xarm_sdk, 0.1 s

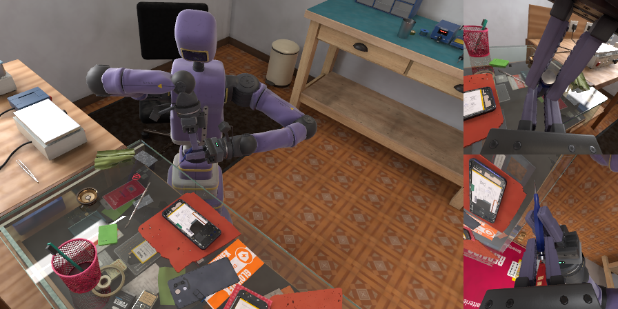R 331 -6 139, 26 19 -95, -96 10 -25, 10. L 337 -23 103, 26 -97 0, -97 -26 0, 9. Camera 1036 -11 788, -71 11 -69, 7 99 9
right.set_servo_cartesian([331.4, -6.4, 138.9, -165.3, 12.3, -92.5])
right.set_gripper_position(123)
left.set_servo_cartesian([337.4, -22.9, 103.1, 59.4, -89.8, 45.6])
left.set_gripper_position(107)

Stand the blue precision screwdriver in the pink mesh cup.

right.set_servo_cartesian([331.2, -6.2, 138.9, -165.3, 12.3, -92.6])
right.set_gripper_position(0)
left.set_servo_cartesian([337.1, -22.7, 103.3, 67.6, -89.9, 37.5])
left.set_gripper_position(369)
